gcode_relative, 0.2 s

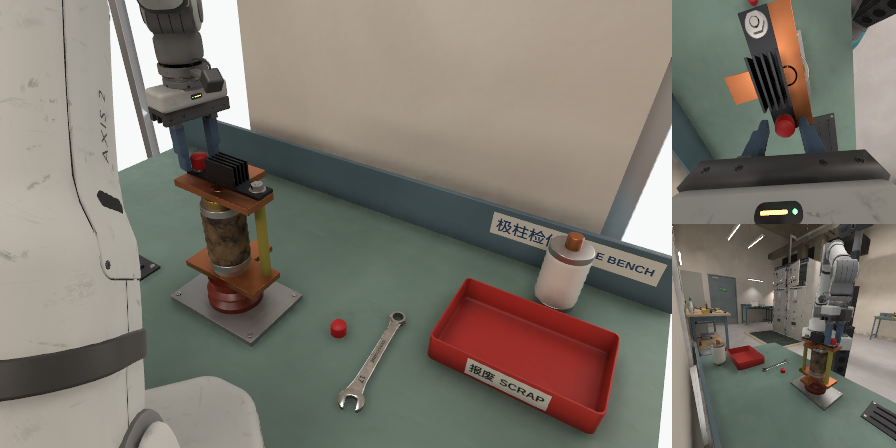R 155 577 264, 0 0 -100, -88 -48 0, 42. Base. Camera 162 -135 594, 25 79 -56, 95 -30 0

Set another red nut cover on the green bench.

G91 G1 X-0.3 Y-1.3 Z0.9 A0.0 B0.0 C0.0 S2.4
